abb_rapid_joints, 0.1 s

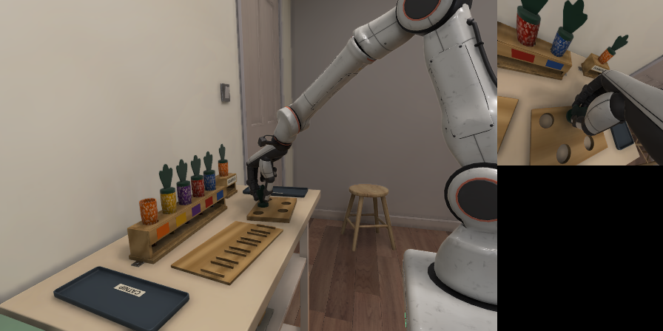R joints 26 13 113 -6 20 -5, 614 -243 812, -1 0 -100, 90 -43 -1, 14, tips 22 48 176, 34 82 178, 9 83 178, -14 57 94, -30 55 84. Torso joints 356. Base. Camera 227 621 1103, 44 -88 -19, -90 -44 -4
MoveAbsJ [25.6,12.9,112.8,-5.7,20.5,-5.0], vmax, fine, tool0;
g_MoveTo 14.0;
Set_thumb [21.8,47.5,176.3];
Set_index [33.6,82.5,178.2];
Set_middle [9.0,83.2,177.8];
Set_ring [-14.2,57.0,94.1];
Set_little [-30.4,55.3,84.5];
Set_torso [356.4];
Set_base [0.0,0.0,0.0];

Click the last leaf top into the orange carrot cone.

MoveAbsJ [25.6,13.4,113.4,-5.5,19.0,-4.4], vmax, fine, tool0;
g_MoveTo 5.9;
Set_thumb [20.8,51.5,176.3];
Set_index [33.6,76.5,178.2];
Set_middle [9.0,78.2,177.8];
Set_ring [-14.3,57.1,94.1];
Set_little [-30.0,55.4,84.0];
